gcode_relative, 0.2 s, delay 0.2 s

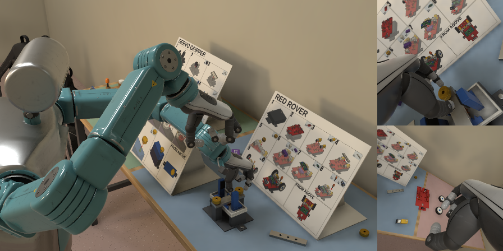R 520 -249 423, 0 0 -100, 100 0 0, 19, tips 17 23 106, 17 71 107, 6 43 74. L 658 58 81, 0 1 -100, -93 -38 0, 21, tips 15 -22 124, 15 -72 126, 6 -43 74. Base. Camera 371 -1068 928, 11 87 -48, 99 -13 -2

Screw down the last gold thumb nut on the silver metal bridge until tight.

T2 G91 G1 X10.2 Y-1.1 Z-0.3 A-0.5 B-0.2 C0.0 S20.4
